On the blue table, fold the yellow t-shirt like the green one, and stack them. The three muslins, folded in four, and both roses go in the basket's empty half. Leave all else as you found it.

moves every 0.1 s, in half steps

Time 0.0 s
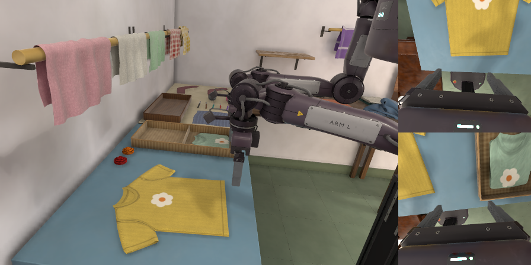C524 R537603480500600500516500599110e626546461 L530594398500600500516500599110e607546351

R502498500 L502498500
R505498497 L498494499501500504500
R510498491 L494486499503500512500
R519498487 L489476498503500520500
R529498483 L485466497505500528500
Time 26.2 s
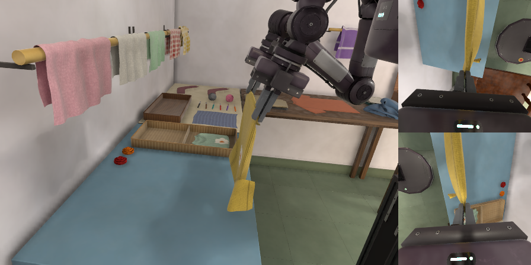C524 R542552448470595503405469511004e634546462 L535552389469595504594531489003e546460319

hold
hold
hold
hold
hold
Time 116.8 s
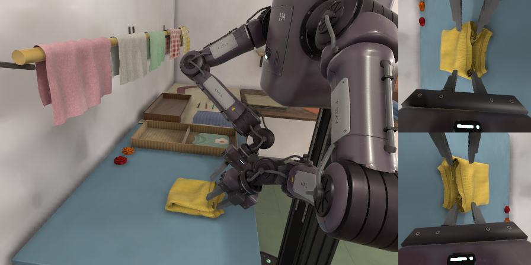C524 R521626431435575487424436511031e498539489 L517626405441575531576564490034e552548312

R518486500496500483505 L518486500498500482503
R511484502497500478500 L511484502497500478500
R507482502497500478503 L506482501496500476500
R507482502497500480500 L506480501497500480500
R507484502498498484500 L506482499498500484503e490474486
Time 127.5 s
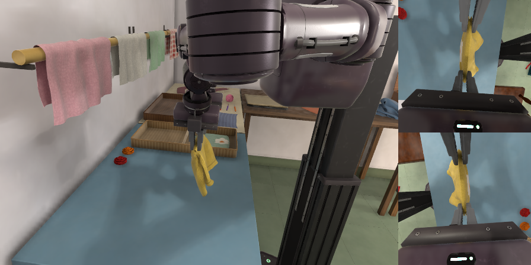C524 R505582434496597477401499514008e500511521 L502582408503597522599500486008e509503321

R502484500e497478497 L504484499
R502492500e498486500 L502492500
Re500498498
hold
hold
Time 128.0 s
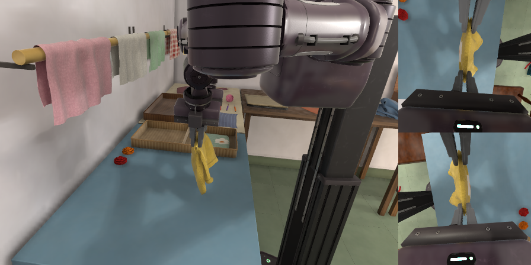C524 R505580433497597478401500514008e499508521 L502580408503597522599500487008e509502321

hold
hold
hold
hold
hold
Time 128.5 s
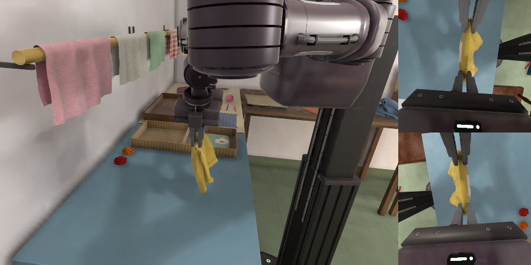C524 R505580433497597478401500514008e499508521 L502580408503597522599500486008e509502321

hold
hold
hold
hold
hold
hold
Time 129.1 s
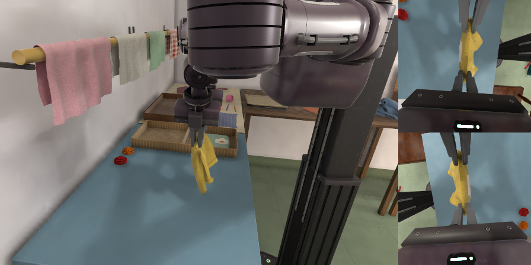C524 R505580433497597478401500514008e499508521 L502580408503597522599500486008e509502321

B499497498
B496489491
B493477481
B489465472
B485455464
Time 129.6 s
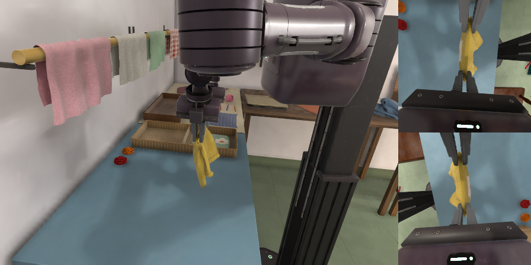C524 R508580445495598478402500519008e507508535 L503580420505597523598500481008e506502334

B482448459
R505498505 B481444456
B480443455
B481446456
B483451460
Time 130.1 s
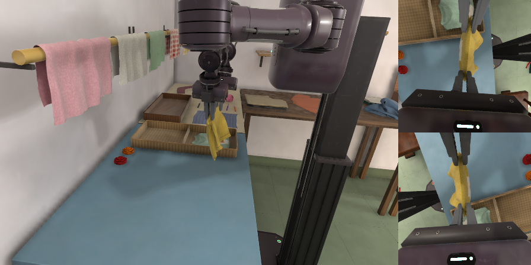C524 R523580490492597478406500535008e537508575 L514580465508598521594500465008e502502378

B486458466
B489467473
B492478482
B496490492
hold
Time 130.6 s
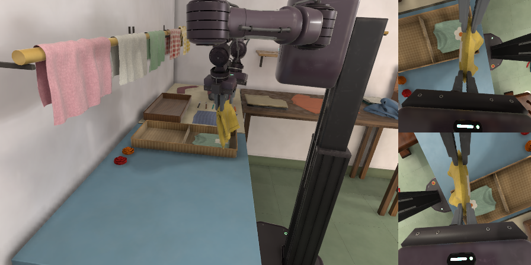C524 R535580510490597479410500543008e555508594 L524580487510598520590500457008e504502400

hold
hold
hold
hold
hold
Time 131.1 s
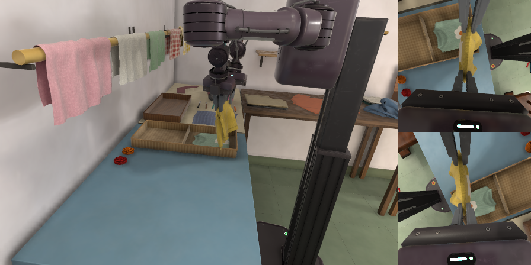C524 R534580509490597480410500543008e555508594 L523580486510597520590500457008e504502401

hold
hold
hold
hold
hold
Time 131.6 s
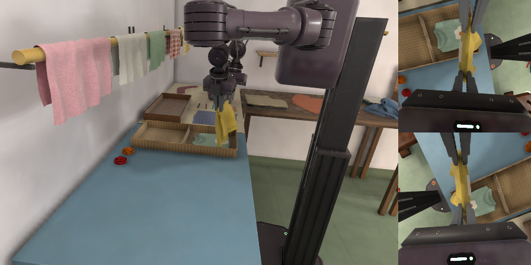C524 R534580509490597480410500543008e555508594 L523580486510597520590500457008e504502401

hold
hold
hold
hold
hold
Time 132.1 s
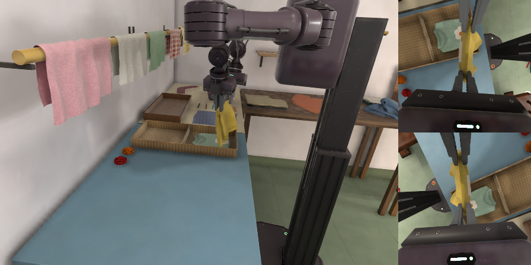C524 R534580509490597480410500543008e555508594 L523580486510597520590500457008e504502401

hold
hold
hold
R498498507501498504500 L499498506501498504500
R491500514504496509500e505484505 L495500512504496509500
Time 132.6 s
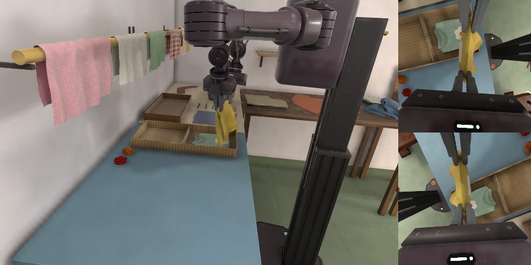C524 R534580510489597480409499542008e555508595 L523580486509597521591501458008e503502401

R487500522505494513500 L490500519506494515500
R481498525506494517500 L489500523506494517500
R480500529509492518500 L488498528509492518500
R478500530509492520500 L486500528509492520500
R478498530507492521500 L486500526507492521500
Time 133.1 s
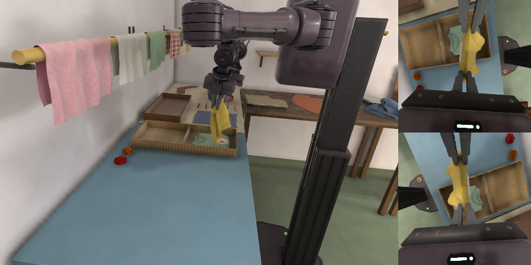C524 R528580517475596485408482535008e559506598 L519580493491596527592518465008e502502406

R478500530507492519500 L485500524507492519500
R480500528509492518500 L486498526509492518500
R480500528509492518500 L486500526509492520500
R477502524507492519500 L485504522507492521500
R477506524505494521500 L485506522505494521500e491496541
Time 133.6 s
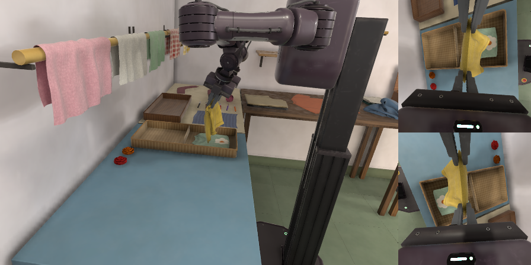C524 R522581525459591489411463526008e568507603 L514581500472590532589537474008e500503414

R479508524503494522500 L485508522503494520500e491488549
R479508524503492522500 L485506522505492521500e490482554
R479508524505492521500 L487506522505492521500e498484558
R478506522505494521500 L486508520505492521500e497488563
R478506520505494521500 L484508518505492519500e500482566
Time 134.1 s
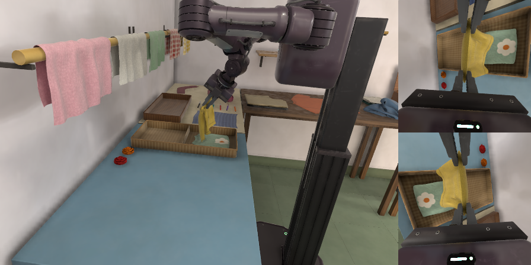C524 R515583532443581489418445519008e583510609 L510583507452581533581555481008e498499430

R478506520503492522500 L484506518503494520500e507476570
R478506522503492522500 L484506520503494522500e513478579
R478504522505492521500 L486506520505492521500e517486580
R480504519504494517500 L487504515504492517500e517492572
R483502514502494516500 L491504513504494516500e520496557
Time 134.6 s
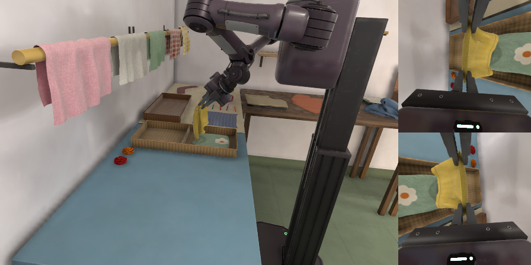C524 R509585538430570488429431511008e596511611 L505585513436570532571570489008e502495451

R488502509501496514500 L494502508503496512500e516498541
R493502506502498510500 L497500505502498508500e511498528
R496498501 L498498500e506494515
L501500498500500502500
L501498498
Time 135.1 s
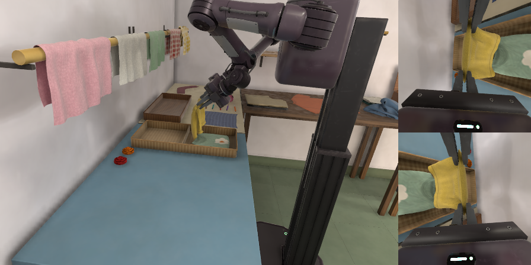C524 R507586540425565488434426509008e598512611 L503586514431565532566574491008e505494458

hold
hold
hold
R503498497 L503498495
L502498493
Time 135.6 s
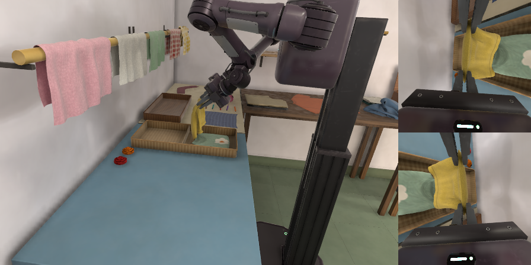C524 R507586540425565488434426509008e599512611 L503586514431565532566574491008e505494458

hold
hold
hold
hold
hold
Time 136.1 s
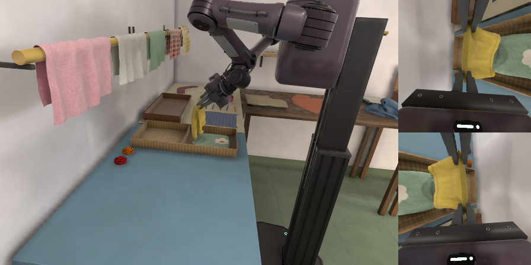C524 R507586540425565487434426509008e599512611 L503586514431565532566574491008e505494458

hold
hold
hold
hold
hold
